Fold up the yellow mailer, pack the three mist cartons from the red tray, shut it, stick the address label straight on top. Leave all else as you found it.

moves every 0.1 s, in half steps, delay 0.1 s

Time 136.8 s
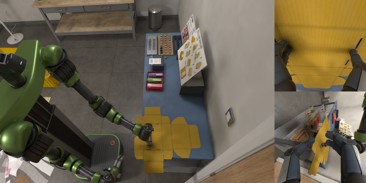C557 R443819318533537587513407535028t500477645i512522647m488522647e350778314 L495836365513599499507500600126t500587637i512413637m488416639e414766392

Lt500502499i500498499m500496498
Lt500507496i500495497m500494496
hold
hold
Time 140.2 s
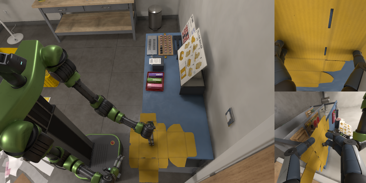C557 R443819318533537587513407535028t500477645i512522647m488522647e350778314 L498837369512599499506500600126t500594633i512406634m488408635e416765392

L480492479i500504502
L486478489t500497502i500504503
L493476496
Lt500501500i500501501
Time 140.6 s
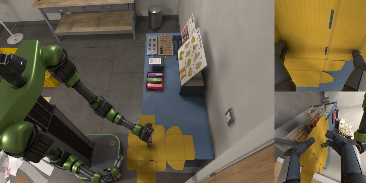C557 R443820317533537587513407535028t500477645i512522647m488522647e350778314 L495836365512599499507500600126t500592634i512409635m488408635e414766391

Lt500502499i500499499
Li500498498
hold
hold
hold
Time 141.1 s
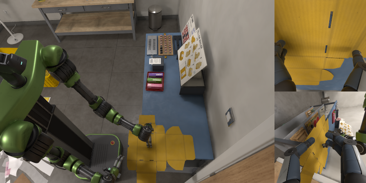C557 R443819317533537587513407535028t500477645i512522647m488522647e350778315 L495834365512599500508499600126t500593634i512409635m488408635e413766391

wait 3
L504506511500496498500
L508514520500494498500
L508522520500494500500
L505522512500496500500
